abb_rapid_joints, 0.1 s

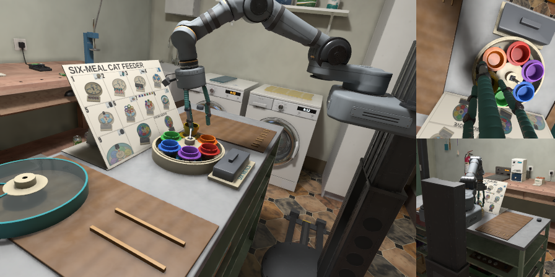R joints -24 -2 62 65 -23 79 125, 572 238 102, -21 -11 -97, -84 53 12, 67. Torso joints 880. Base. Camera 218 1019 409, 33 -86 -39, -90 -41 13
MoveAbsJ [-24.2,-1.5,61.8,65.3,-22.8,78.5,125.1], vmax, fine, tool0;
g_MoveTo 67.1;
Set_torso [880.1];
Set_base [0.0,0.0,0.0];

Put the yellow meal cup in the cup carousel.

MoveAbsJ [-24.2,-1.5,62.3,65.0,-22.8,78.3,125.2], vmax, fine, tool0;
g_MoveTo 62.6;
